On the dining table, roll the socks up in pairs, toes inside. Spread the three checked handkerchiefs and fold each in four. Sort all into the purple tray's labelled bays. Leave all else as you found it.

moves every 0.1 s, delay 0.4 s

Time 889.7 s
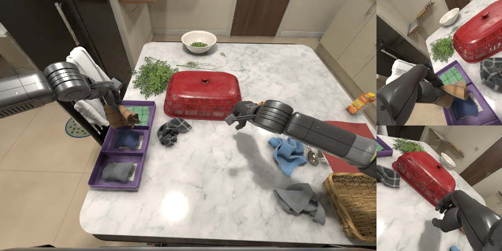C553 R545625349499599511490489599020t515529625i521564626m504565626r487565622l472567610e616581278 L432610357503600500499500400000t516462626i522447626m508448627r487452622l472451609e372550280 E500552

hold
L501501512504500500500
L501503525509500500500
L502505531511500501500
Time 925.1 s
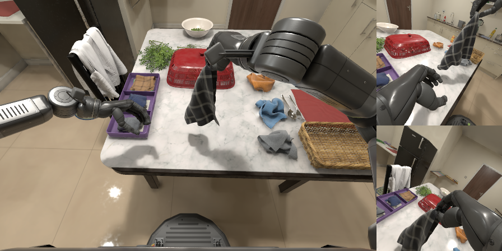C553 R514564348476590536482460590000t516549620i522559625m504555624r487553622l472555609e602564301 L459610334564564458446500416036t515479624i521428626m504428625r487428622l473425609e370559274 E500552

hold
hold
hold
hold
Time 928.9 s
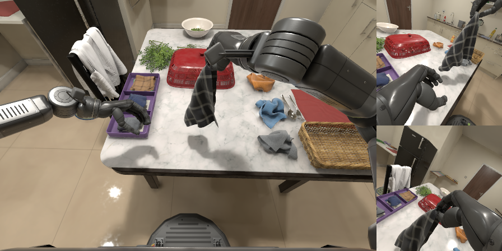C553 R514564348476590536483460590000t516549620i522559625m504555624r487553622l472555609e601564301 L459610334565564459446500416036t515479624i521428626m504428625r487428622l473425609e370559274 E500552

R499501504501513500500 L509499504498491495500t500501500
R499501504500513500500 L510499503498491495500
R499501504500513500500 L510499503498490495500
R499500504500513500500 L510498504497490495500
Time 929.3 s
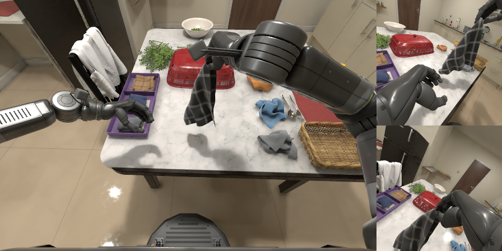C553 R513565350482590539497460592000t516549620i522559625m504554624r487553622l472555609e595564305 L462609336573559464456500410036t515479624i521428626m504427625r487427622l473425609e370560274 E500552

R499500504500513500500 L509499504497491495500i500499500m500499500r500499500
R499501504500513500500e481493508 L510499503498491495500e501509499
R498501504500513500500e484485508 L510498503498491495500e501510499
R498501504500513500500e491466507 L510498503497491495500
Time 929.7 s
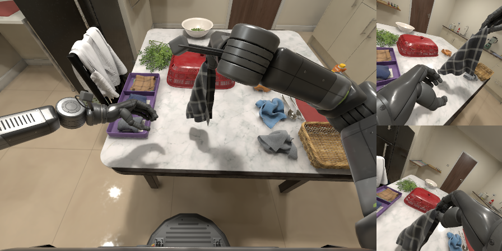C553 R513566353491590542516460590000t516550620i522559625m504554624r487553622l472555609e585563310 L467609339582551474470499405037t515480624i521427626m504427625r487427622l473424609e370562273 E500552

R499501504500513500500e491454506 L510498504497490495500t500501500l500499500
R500500504500513500500e490452504 L510499503497490495500
R500501504500513500500e486455502 L510500503498490495500
R499499505500513500500e484460501 L510498504498491495500
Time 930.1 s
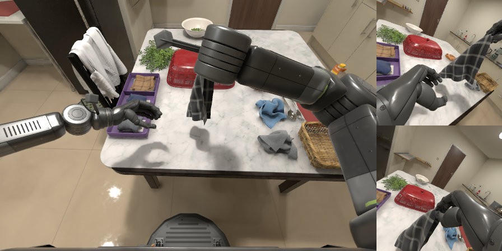C553 R512566355497590543531460586000t516550620i522559625m504554623r487553622l472555609e580560313 L470609341587545482481497402038t515480624i522426626m504426625r487426622l473424609e370565273 E500552

R499500505500513500500m501495498e481465499 L510499503497491495500t500501500m500499500r500499500l500499500
R499501504500513500500e481471499 L510499503497491495500
R500501504500513500500e477476499 L511499503498491495500
R500499504500513500500r500499500e478477498 L511497504498491495500
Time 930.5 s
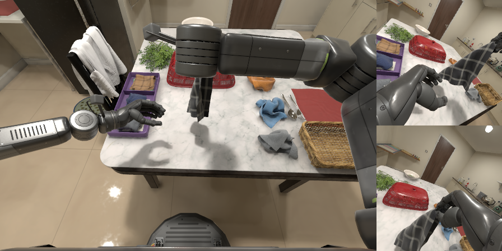C553 R512567357507590542548460578000t516550620i522559625m504554623r487553622l472555609e574537314 L475608343593537494496494400039t515480624i522426626m504426625r487426622l473424609e372565276 E500552

R499501505500513500500e478482498 L510499503497490495500i499499500
R499501505500513500500e475485498 L511499503497490495500
R499500505500513500500e475485497 L510498503497491495500t500501500i500499500r500499500
R499500505500513500500e477488497 L511498503497491495500
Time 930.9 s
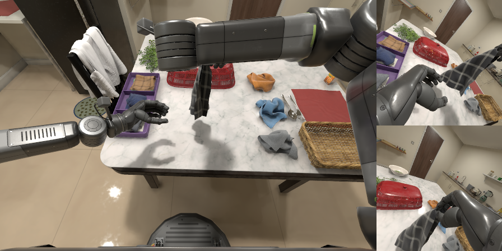C553 R511568359514590541560460569000t516550620i522559625m504554624r487553622l472555609e568529314 L478608345595530503507490401040t515481624i522426626m504425625r487425622l473423609e374565279 E500552

R499500504500512500500e478491497 L510499503498491495500
R500500502500508500500e486495498 L507499502499494497500
hold
hold
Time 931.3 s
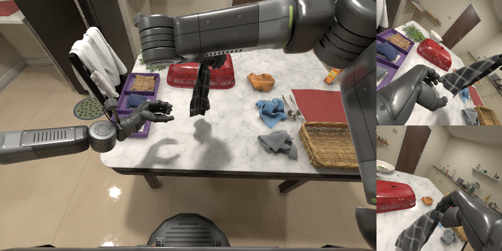C553 R511568362521590537572460556000t516550620i522559625m504554624r487552622l472555609e558522313 L482607347596524515519485403041t515481624i521425626m504425625r487425622l473423609e377567282 E500552

hold
hold
L501499499
hold
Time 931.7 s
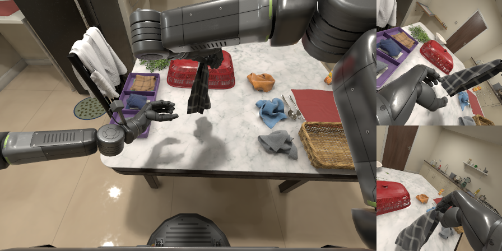C553 R511569363526590535578460547000t516550620i522559625m504554624r487552622l472555609e552519312 L484607349595520523527482405041t515482624i521425626m504425625r487424622l473423609e379570285 E500552

L502498499
hold
hold
L501499499
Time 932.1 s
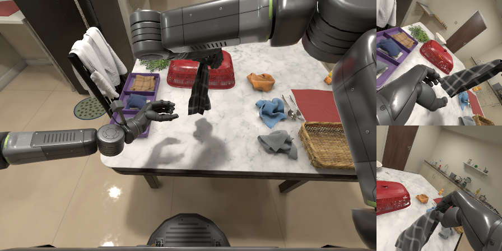C553 R511569363526590535578460548000t516550620i522559625m504554624r487552622l472555609e552520312 L484607349595520523527482405041t515482624i521425626m504425625r487424622l473423609e379570285 E500552

hold
hold
hold
hold
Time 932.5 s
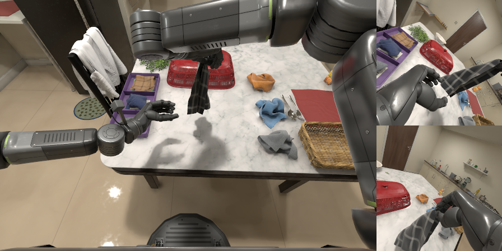C553 R511569363526590535578460548000t516550620i522559625m504554624r487552622l472555609e552520312 L485607349595520523527482405041t515482624i521425626m504425625r487424622l473423609e379570285 E500552

hold
hold
hold
hold
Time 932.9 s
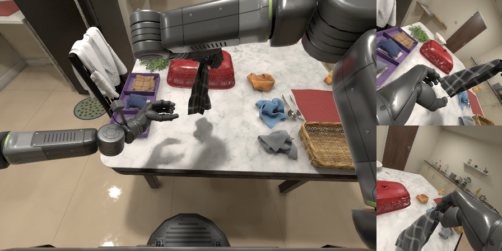C553 R511569363526590535578460548000t516550620i522559625m504554624r487552622l472555609e552520312 L485607349595520523527482405041t515482624i521425626m504425625r487424622l473423609e379570285 E500552

L501499499
hold
hold
hold
hold
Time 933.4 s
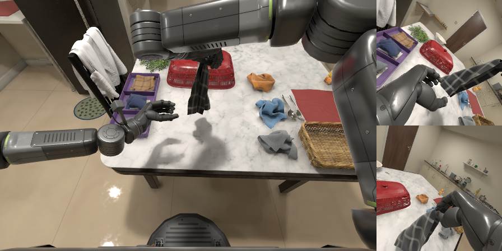C553 R511569363526590535578460548000t516550620i522559625m504554624r487552622l472555609e552520312 L485607349595520523527482405041t515482624i521425626m504425625r487424622l473423609e379570285 E500552

hold
hold
hold
hold
L509498498t500498500i500501500m500501500r500502500l500501500
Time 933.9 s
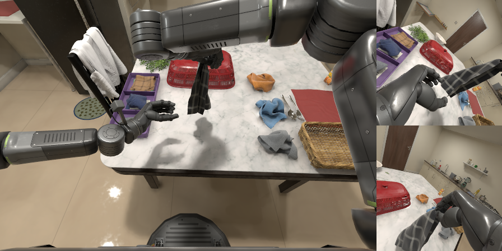C553 R511569363526590535578460548000t516550620i522559625m504554624r487552622l472555609e552520312 L485607349595520523527482405041t515482624i521425626m504425625r487424622l473423609e379570285 E500552

L518498497t501495500i500503500r500503500l500502500
L522498497t500498500m500502500r500502500l500501500
L521499497t500496500i500503500r500503500l500503500
L518499499t501490498i500506499m500504499
L516500500t500501500i500501500m500501500r500503500l500503500
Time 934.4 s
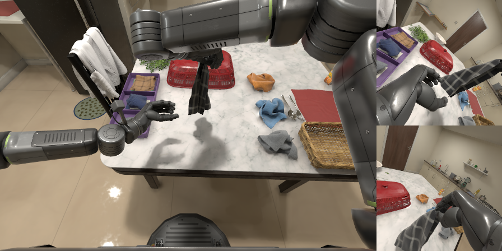C553 R511569363526590535578460548000t516550620i522559625m504554624r487552622l472555609e552520312 L487607349595520523527482405040t515481624i521425626m504426625r487425622l473423609e381570287 E500552

L515500502t500497500i500503500m500502500
L514501503t499502501i500501500r500502500l500502500
L513502505t500498500l500502500
L511502505t501491498i500506499m500503499r500501500
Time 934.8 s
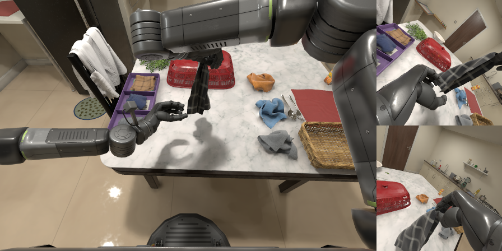C553 R511569363526590535578460548000t516550620i522559625m504554624r487552622l472555609e552520312 L494607348595520523527482405028t516473623i521431625m504429625r487428622l472426609e386572292 E500552

L507501503t500499500i500501500m500501500
Lt500495500i500502500m500502500
Lt499505501i500496500
Li500497500
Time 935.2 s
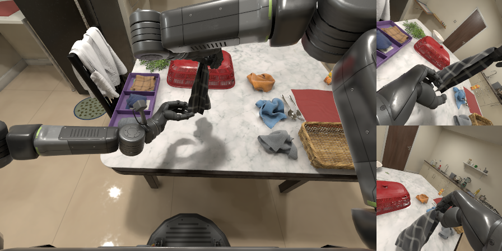C553 R511569363526590535578460548000t516550620i522559625m504554624r487552622l472555609e552520312 L500608350595520523527482405028t515474624i521432625m504430625r487431622l472429609e391574295 E500552

hold
Lt500499500i500500501r500502500l500502500
Lt501492499i500503500m500501500
Lt500499500i499500500m500500501
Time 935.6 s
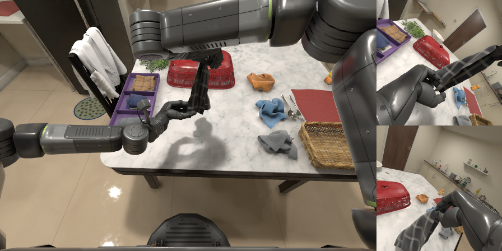C553 R511569363526590535578460548000t516550620i522559625m504554624r487552622l472555609e552520312 L501608351595520523527482405022t515470624i521434625m504432625r487431622l472429609e391574296 E500552

Lt501494499i500504499m500502500
Lt500501501i500502500m500502500r500502500l500502500
Lt500498500
Lt500491498i500504499m500503499r500502500
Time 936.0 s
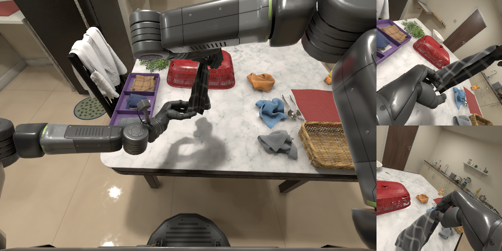C553 R511569363526590535578460548000t516550620i522559625m504554624r487552622l472555609e552520312 L501608351595520523527482405024t515471624i521433625m504432625r487432622l472430609e391574296 E500552

Lt500502500i500501500m500501500
Lt500503500i500499500r500502500l500503500
Lt500499500i500501500m500501500r500502500
Lt500501501i500501500m500502500
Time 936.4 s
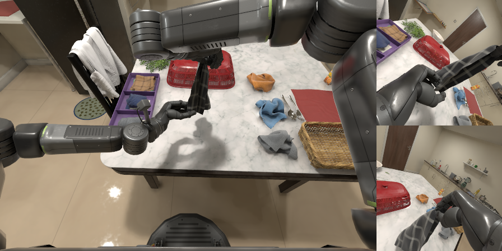C553 R511569363526590535578460548000t516550620i522559625m504554624r487552622l472555609e552520312 L501608351595520523527482405019t515469624i521435625m504434625r487434621l472432609e391574296 E500552

Lt500497500m500501500
Lt501490497i500505499m500503499
Lt500499500i500499500m500501500
Lt500496499i500502500m500502500r500502500l500502500
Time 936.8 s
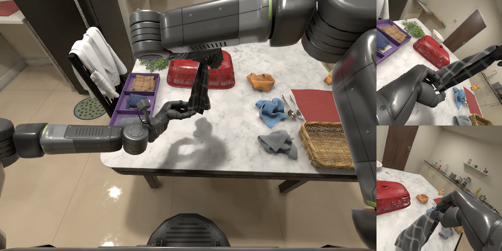C553 R511569363526590535578460548000t516550620i522559625m504554624r487552622l472555609e552520312 L501608351595520523527482405015t515467623i521437625m504436625r488437621l472435609e391574296 E500552

Lt499506502i500497501m500499501r500503500l500503500
Lt500497499i500503500m500501500r500505500l500504500
Lt499504501i500500501m500501500r500501500l501500500
Lt500501500i500501500m500501500r500501500l500501500
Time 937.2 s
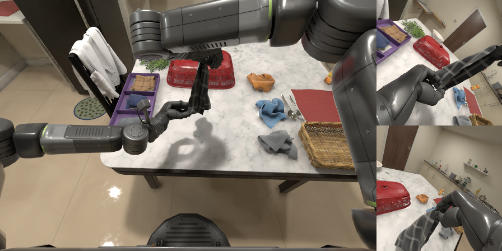C553 R511569363526590535578460548000t516550620i522559625m504554624r487552622l472555609e552520312 L501608351595520523527482405009t516462623i521439624m504438625r488437621l472436609e391574296 E500552

Lt501493498i500504498m500503499r500503500l500503500
Lt500501501i500501500m500499500r500502500l500502500
Lt501494498i500504499m500502499r500503500l500503500
Lt501489496i499507498m500503499r500502500
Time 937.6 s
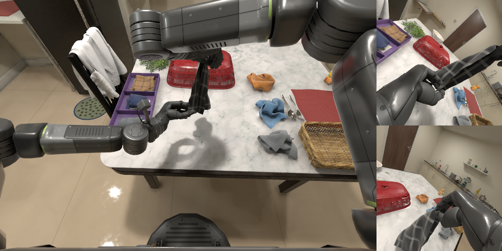C553 R511569363526590535578460548000t516550620i522559625m504554624r487552622l472555609e552520312 L501608351595520523527482405010t515465623i521439625m504439625r487440622l473438609e391574296 E500552

Lt500502501i500499501m500499501r500499500l500500499
Lt500498500i500501500m500499500r500501500l500501500
Lt501491497i500505498m500502499
Lt502483493i500510496m500506498r500502500l500502500
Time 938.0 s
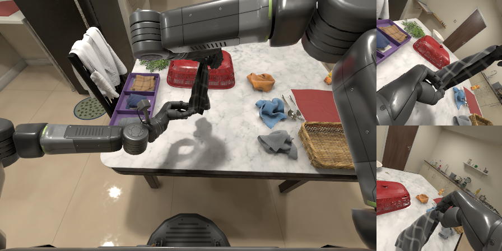C553 R511569363526590535578460548000t516550620i522559625m504554624r487552622l472555609e552520312 L501608351595520523527482405000t516458622i521444624m504441624r487444622l472442609e391574296 E500552

hold
Lt502479489i499513495m501505498r500501500
Lt503477488i499515494m501504498r500501500
Lm500504498r500501500l500501500
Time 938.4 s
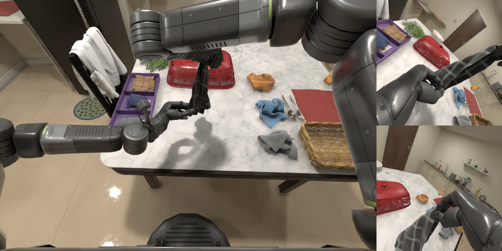C553 R511569363526590535578460548000t516550620i522559625m504554624r487552622l472555609e552520312 L501608351595520523527482405000t516457622i521444624m504442624r487445622l472443609e391574296 E500552

Lt503478489r500501500
Lm500505498r500501500
Li497516493r500501500
Lr500501500l500501500
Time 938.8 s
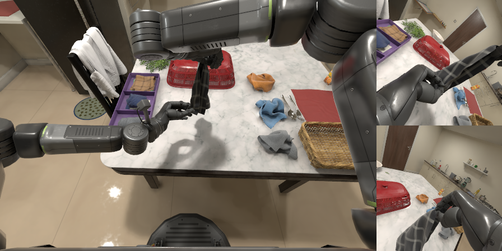C553 R511569363526590535578460548000t516550620i522559625m504554624r487552622l472555609e552520312 L501608351595520523527482405000t516454621i522443625m504445623r487446622l472444609e391574296 E500552

hold
Li497517493
hold
hold
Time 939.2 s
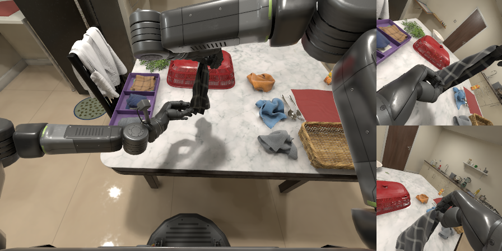C553 R511569363526590535578460548000t516550620i522559625m504554624r487552622l472555609e552520312 L501608351595520523527482405000t515451620i523443625m504446623r487447622l472445609e391574296 E500552

hold
Lt503481490
hold
hold
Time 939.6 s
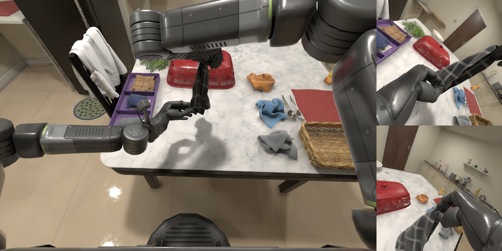C553 R511569363526590535578460548000t516550620i522559625m504554624r487552622l472555609e552520312 L501608351595520523527482405000t515451620i524443625m504446623r487447622l472446609e391574296 E500552

Li496517493m501505498r500501500l501501500
R502499498500499501500 L501499499500501501500
R504499497500497501500e507495498 L499498499502506502500
R508499496499495500500e511490496 L498497498503510504500
R510499495498494500500 L496497498504512505500
R509499494498493501500 L497496497504513506500
R509500494498493501500 L497496498504513506500i498518492m500506498e496482502
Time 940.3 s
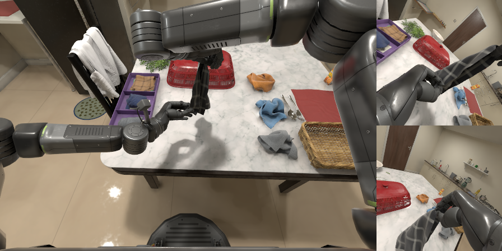C553 R511569363524591535577460549000t516550620i522559625m504554624r487552622l472555609e553519312 L501608350596521520524483404000t515451620i522443625m504446623r488448622l473447609e391573295 E500552

R509500495498493500500 L498496498504513506500e496480503
R509500495498493500500 L498496498504513505500e497484502
R510500495499493501500 L498496498503512505500
R509500494499494501500 L498495497503512506500
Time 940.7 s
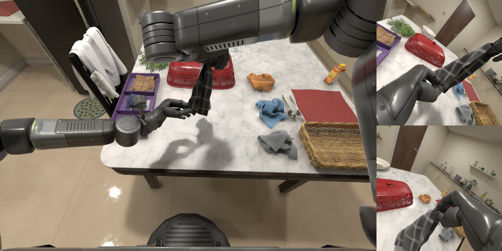C553 R514569361521591535573462556000t516550620i522559625m504554624r487552622l472555609e558517311 L499608349596526506510489401000t514450620i522443625m504445623r488448622l473447609e388569295 E500552

R509500494498494500500 L498495497504513506500
R509501494498493500500 L498495498504513505500
R509501494498493501500 L498496498504513505500
R509501494499493501500 L499495498504513505500
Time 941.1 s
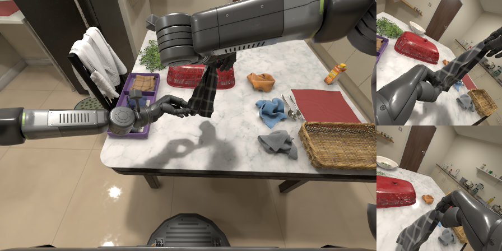C553 R517570359517592535567464565000t516550620i522559625m504554624r487552622l472555609e567515309 L498607348593535489490494401000t514449620i522443625m504445624r488448622l473447609e386562295 E500552

R509501495499493501500 L499494498504512505500
R509501495498494500500 L499494497504512506500
R508501494498494500500 L499494497504513506500
R508501494498493500500 L499494498504513505500
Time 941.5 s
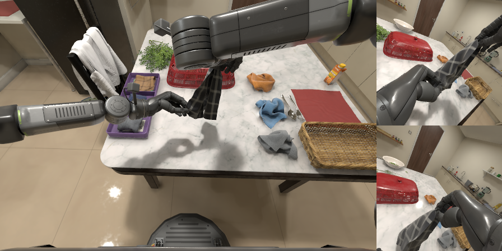C553 R520570357513593534560466572000t516550620i522559625m504554624r487552622l472555609e574515308 L496605347587542474472498404000t514449619i522443626m504445624r488448622l473447609e386564294 E500552

R508502494499493501500 L499495498503513505500
R508502494499493501500 L500494498503512505500
R508502494498493500500 L500493498504512506500
R508501494498493500500e515499492 L500494497504513506500
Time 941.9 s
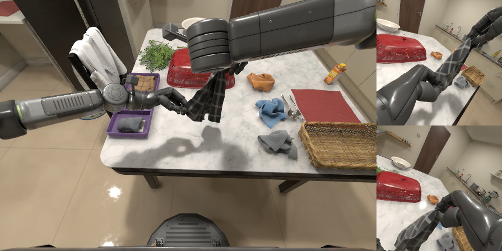C553 R523571355509594532553468578000t516550620i522559625m504554624r487552622l472555609e581516305 L495604346577551462455501410000t514448619i522443625m504445624r488448622l473447609e387564295 E500552

R508502494499494501500e515499492 L500494498504513505500
R508502494499494501500 L500494497504513505500
R508503494498493500500 L499494497504510506500
R509504493498492500500l500499500 L499492496506502508500
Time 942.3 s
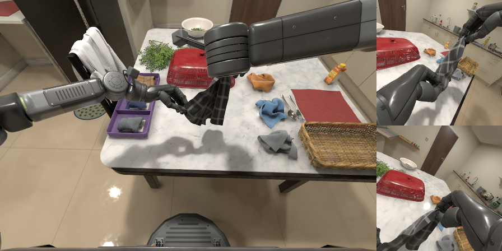C553 R526573353506595531545470584000t516550620i522559625m504554624r487552622l472555609e588516303 L494602345565558452440501420000t514448619i522443625m504445624r488448622l473447609e390562298 E500552

R510504492498491501500 L498491495507494510500
R510504491497490501500 L498489493508490511500e491459496
R510504491497489501500 L499489492509489511500
R510505491498490501500 L499489493509489511500
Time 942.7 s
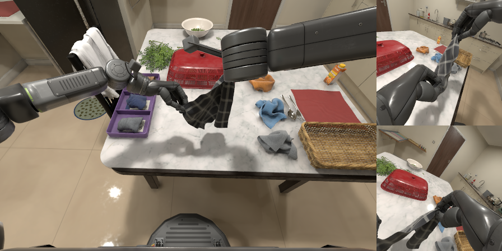C553 R529575351502596529537472589000t516550620i522559625m504554624r487552622l472555609e595517299 L493600344554567448431500428000t514448619i522443625m504445624r488448622l473447609e392559301 E500552

R510506492498490501500 L499489494509489511500
R509507492497490500500 L499489494508489511500e511449497
R509506492497490500500 L499489494508489511500e511458496
R508506491498490501500 L500489494508489511500e512471498
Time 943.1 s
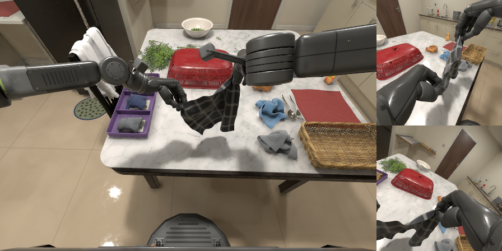C553 R533577348497597526524476594000t516550620i522559625m504554624r487552622l472554609e604521293 L492597342549580465442499418000t514448619i522443626m504445624r488448622l473447609e390541299 E500552

R507506491498490501500 L501489494509489511500e510479499
R507506491498490501500 L501489495509489511500
R507507491497490501500 L501489495508488511500
R507507491497489501500 L502488495508488511500i498519492
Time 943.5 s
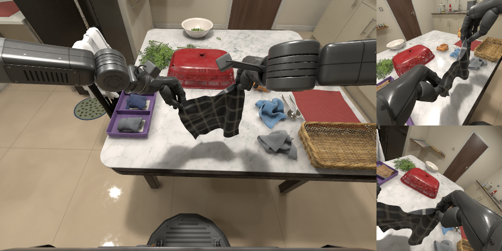C553 R536579345494597521512479597000t516550620i522559625m504554624r487552622l472554609e610523289 L491594341541589480454501411000t515448619i522443626m504446624r488448622l473447609e392526298 E500552

R506507491498489501500 L503488495509489511500
R506507491498490500500e511506485 L503488495509489511500r500501500
R505507491498491500500e510504486 L502490495508490510500
L501493497505494506500t504483491
